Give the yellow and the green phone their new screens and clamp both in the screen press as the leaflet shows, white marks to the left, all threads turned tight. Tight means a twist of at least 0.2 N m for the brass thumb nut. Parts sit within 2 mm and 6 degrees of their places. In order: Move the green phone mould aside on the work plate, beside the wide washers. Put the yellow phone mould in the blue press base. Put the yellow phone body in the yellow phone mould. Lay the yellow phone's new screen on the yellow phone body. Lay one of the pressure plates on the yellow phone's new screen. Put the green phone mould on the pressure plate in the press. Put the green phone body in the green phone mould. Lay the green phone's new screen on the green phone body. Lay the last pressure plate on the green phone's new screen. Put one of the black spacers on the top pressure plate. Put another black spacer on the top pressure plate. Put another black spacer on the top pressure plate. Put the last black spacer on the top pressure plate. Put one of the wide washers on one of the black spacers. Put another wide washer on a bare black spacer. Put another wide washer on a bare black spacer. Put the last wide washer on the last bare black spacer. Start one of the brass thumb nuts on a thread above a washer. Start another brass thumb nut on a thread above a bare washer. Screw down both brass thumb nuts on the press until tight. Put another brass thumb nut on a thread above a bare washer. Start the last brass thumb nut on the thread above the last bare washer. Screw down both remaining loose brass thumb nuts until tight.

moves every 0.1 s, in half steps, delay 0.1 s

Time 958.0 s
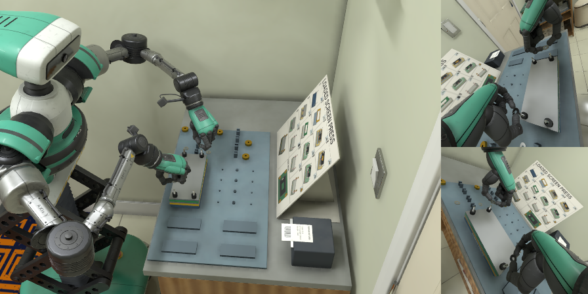C541 R461745489500600501592500539005t517532607i518560608m507544565r490542557l478541553e413699397 L480747532499600499444500583005t518468607i518440608m506456565r490458558l478459553e414702621

R494510498t500502499i500497499m500500501r500500501l501499501 Lm500500502r500500502
Rm500500502r500500502 Lt500498499l501501502
Rl501499502 Lm500500502
Rm500500502r500500502
hold
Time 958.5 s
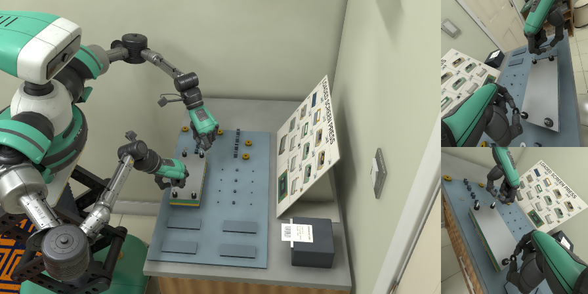C541 R460747488499600501591501541005t517532607i518560608m507544567r490542560l479540554e410700395 L480747533498600499444500583005t518468607i519440608m506456567r490458560l479460555e414702621

hold
R498506500 L498506500
R498512498 L498512500
R498518498 L498518500
R500520498 L498520500
R498518500 L496518500
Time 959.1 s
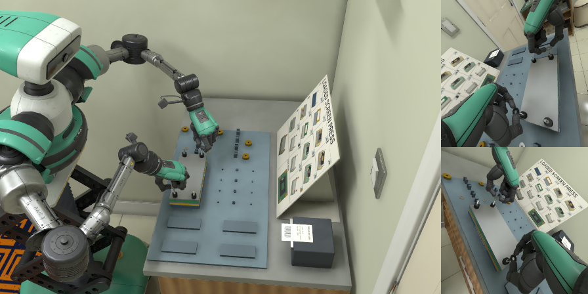C541 R460750488499600501591501541005t517532607i518560608m507544567r490541560l479540555e410702395 L480750533498600499444500583005t518468607i519440608m506456568r490458560l479460555e414703621

R498516500 L496518500
R496520500 L498520502
R496524500 L498522500500500498500
R498520500 L498520500
R498514500 L496516500
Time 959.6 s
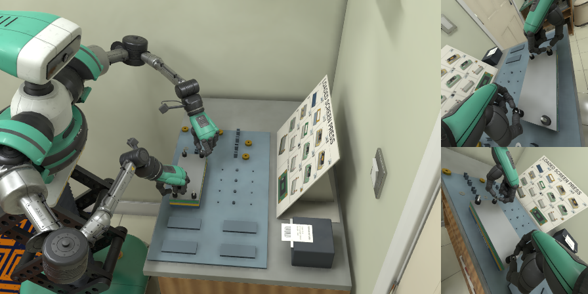C541 R460755488499600501591501541005t517532607i518560608m507544567r490541560l479540555e409704395 L480755533499600499444500583005t518468607i519440608m506456568r490458560l479460555e413704621

R498508500
hold
hold
hold
hold
hold
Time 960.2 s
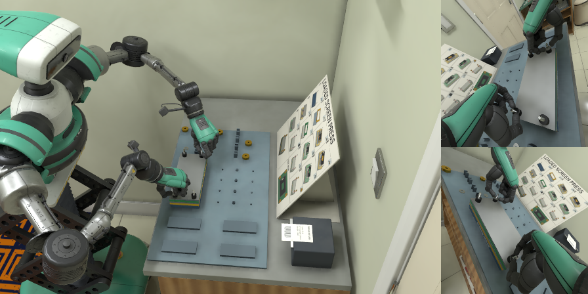C541 R460756488499600501591501541005t517532607i518560608m507544567r490541560l479540555e409704395 L480756533499600499444500583005t518468607i519440608m506456568r490458560l479460555e413704621

hold
hold
Rt500501499i501498499 Lt500499499i500501499
Rt499500500i500499500 Lt500500499i500501500
Rt500499500i500501500 Lt500501500i500499500
R496500500t500498500i499502500 L498500500t500502500i500498500
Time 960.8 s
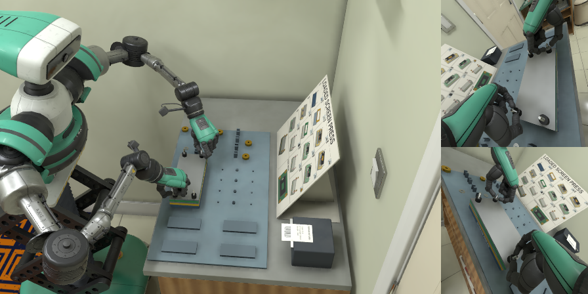C541 R460756488499600501591501541005t517532607i518560608m507544568r490541560l479540555e409704395 L480756533499600499444500583005t518468607i519440608m506456568r490458560l479460555e413704621

R496490500t500497500i499504500 L498490500t500503501i500497500
R500476504t500493501i499508500m500499503r500500502l500500502 L496478502500502500500t500507501i499493500m500500503r500500502l500500502
R514460516t500495501m500499505r500498503l500499503 L490464510500516500500t500505501m500501505r500502503
R529454533t500497499i500504499m500500505r500499504l500499504e545480533 L481458523500532500500t500503499r500501504
R551464555t500500499r500499503 L471466539500550500500i499498500m500500503r500502503l500500502
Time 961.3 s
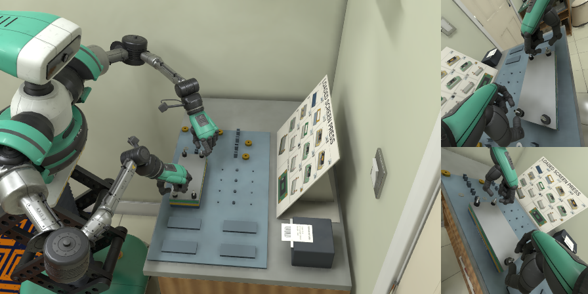C541 R462751489499600501591500541015t517526607i517567608m507543570r490541562l479540556e411703396 L480752533499600499448500585014t518474607i518434608m506456570r491459562l479460556e413703622

R566484568m500500502r500500502 L459482553500562502500m500500502r500500502
R560498562 L454502563500568502500t499500500r499500502l500500502
R543506547r500500501 L452522565500570500500m500500501
R521506523 L454546559500568502500r500500501
L459564551500562502500l500501501
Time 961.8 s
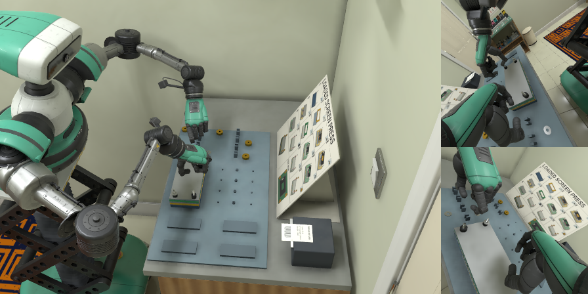C541 R476746503498600501591501541015t517526606i517568608m507543574r490540565l478539559e425701411 L470749547500600500499500600015t517474606i517432608m506457574r490460565l479460559e407699626

R498504500 L473568535500548502500e522524483
L484558518500530502500
L492532508500514500500
hold
hold
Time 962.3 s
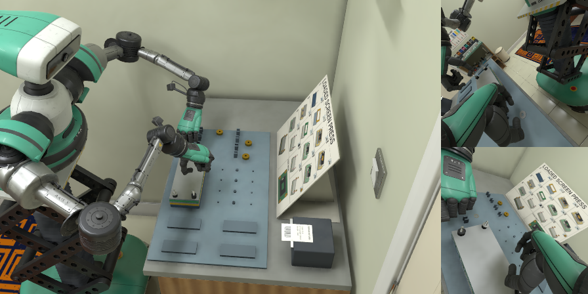C541 R477747504499600501591501541015t517526606i517568608m507543574r490540566l479539559e425701412 L465762555499600499535501594015t517474606i517432608m506457574r490460566l478461560e407702625

hold
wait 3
Rt500499501i500501502m500500501
Rt501494509i499509511m499501512 L496502500
Rt500482517i501523517m498510532
Rt501471516i503530514m499538546
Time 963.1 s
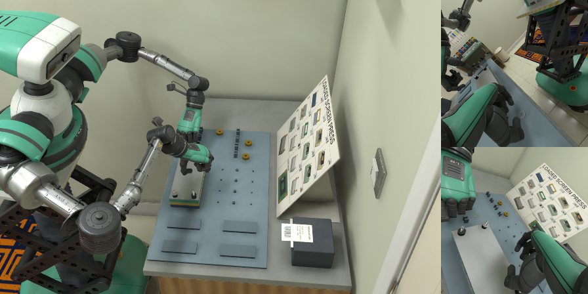C541 R477747504499600501591501541022t518522612i517574615m506543581r490540566l479539559e425701412 L464762555499600499535501594015t517474606i517432608m506457574r490460566l478461560e407702625

Rt499471508i506526505m501559537
Rt498479500i506512500m502545518
Rt497490498i504505498m501526502
Ri502502499m500511500
hold
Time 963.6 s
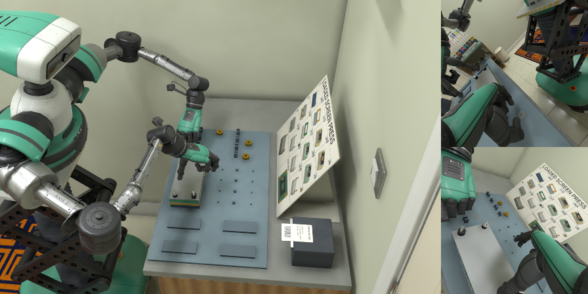C541 R477747504499600501591501541096t516489623i524604624m506600625r490540566l479539559e425701412 L464763555499600499535501594015t517474606i517432608m506457574r490460566l478461560e407702625

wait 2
Rm500501500
L498502500
L498506500
L496514500
L496522502
L496526502
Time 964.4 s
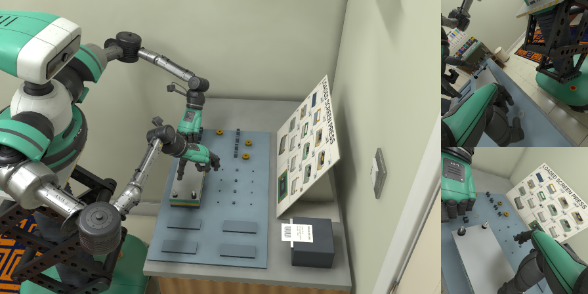C541 R477747504499600501591501541096t515488623i524606624m506606626r490540566l479539559e425701412 L464764555499600499535501594015t517474606i517432608m506457574r490460566l478461560e407702625

L496528500
L496526500
L498518500
L498510500
hold
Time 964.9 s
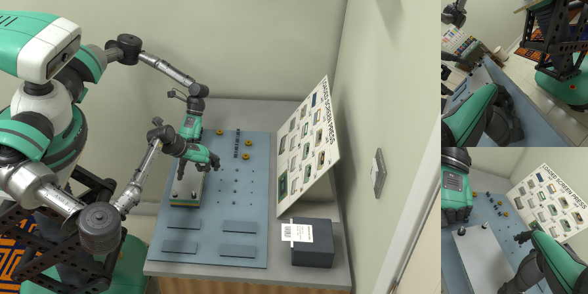C541 R477747504499600501591501541096t515488623i524606624m506606626r490540566l479539559e425701412 L464770555499600499535501594015t517474606i517432607m506457574r490460566l478461560e407704624

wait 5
Lt501499500i500500501
hold
Lt501496500i500503501
L498506500502500500500t500495500i500504501
Li500504501
Li501505501
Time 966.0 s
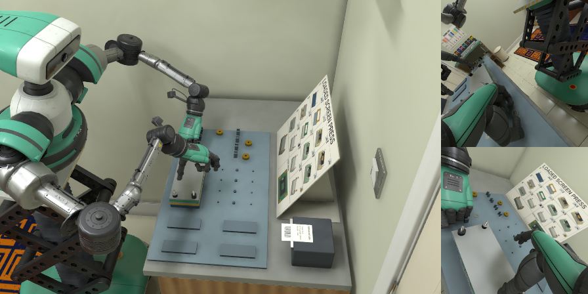C541 R477747504499600501591500541096t515488623i524606624m506606626r490540566l479539559e425701412 L464770555499600499535501594012t518472606i517433607m506457574r490460566l478461560e407705624

Lt500498500
Li500505500
Lt500498500i500505500
Lt500498500i500505500
Lt500497500
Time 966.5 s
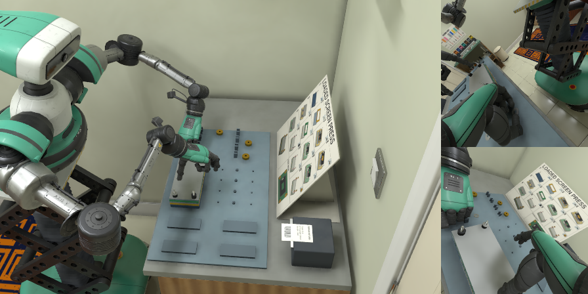C541 R477747504499600501591500541096t515488623i524606624m506606626r490540566l479539559e425701412 L464770554499600500535501594006t517468606i518437608m506457574r490460566l478461560e408705624

L498506506i500505500
L498504506t500497500
L498494506t500502500i500501500
L498476504t501499498i501503498m500500499r500500499l501500499
L498448494t501498498i501503498m500500497r500500497l501500497
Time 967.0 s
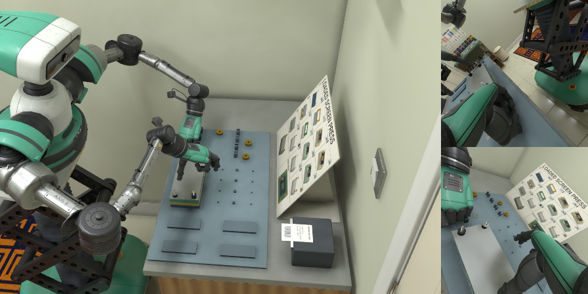C541 R477747504499600501591501541096t515488623i524606624m506606626r490540566l479539559e425701412 L464769555499600500535501594004t517466607i518439608m506457574r490460566l478461560e407704624

L497428480500498500500t501496498i501504498
L499420464500496500500t500497499i500503499m500500497r500500497l501500497
L501426448498494500500t500498499i500502499m500500497r500500497l500500498
L500444432498492500500m500500497l500499498e549508471
L500462424500490500500r499499498
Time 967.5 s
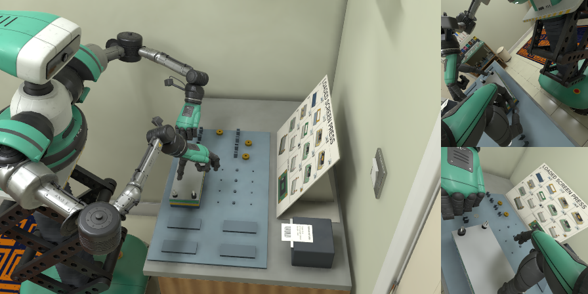C541 R477747504499600501591500541096t515488623i524606624m506606626r490540566l479539559e425701412 L464752548499600500533501594004t518467606i518439608m506457570r491460562l479461556e410702624

L500482434500492498500
L499498454500494498500
L497504476
hold
L496502500498500500500
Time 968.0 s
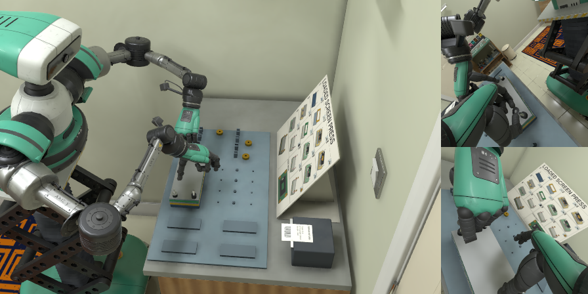C541 R477747504499600501591501541096t515488623i524606624m506606626r490540566l479539559e425702412 L465747533499600500527500596004t518467606i518439607m506457568r490459560l479460555e417704619

hold
hold
hold
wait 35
L498506502
L500512502
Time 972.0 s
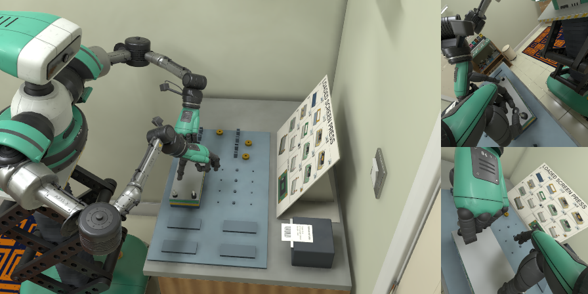C541 R477747504499600501591501541096t515488623i524606624m506606626r490540566l479539559e425702412 L465747533499600499527501596004t518467606i518439607m506457568r490459560l479460555e417704619

L500518502
L500520502
L498518500
L498516500
L498520500
